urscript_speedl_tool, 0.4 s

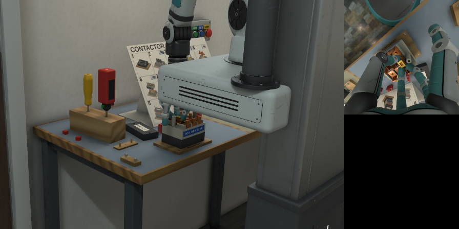R 38 443 1393, 6 100 -6, -73 8 68, 20, tips 0 -19 146, 89 -29 145, 11 13 147, -11 13 147, -89 -29 145. Base. Camera 548, 1 30 95, 100 -4 0

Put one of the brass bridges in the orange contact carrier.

speedl(in_tool([-0.002, 0.001, 0.015, 0.00, 0.00, 0.00]), a=5)
rq_move(247)
set_thumb([0.000, 0.000, 0.000])
set_index([0.000, 0.000, 0.000])
set_middle([0.000, 0.000, 0.000])
set_ring([0.000, 0.000, 0.000])
set_little([0.000, 0.000, 0.000])
set_base([0.000, 0.000, 0.000])
